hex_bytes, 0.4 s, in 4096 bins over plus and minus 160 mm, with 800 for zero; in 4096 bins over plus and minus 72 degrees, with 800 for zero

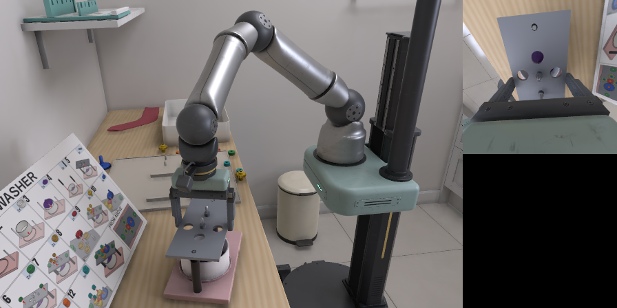R -70 455 629, 1 100 -1, -99 1 15, 104. Base. Camera 1372, -1 42 91, 100 3 0

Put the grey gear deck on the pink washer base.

7FE803881800800800275800800800
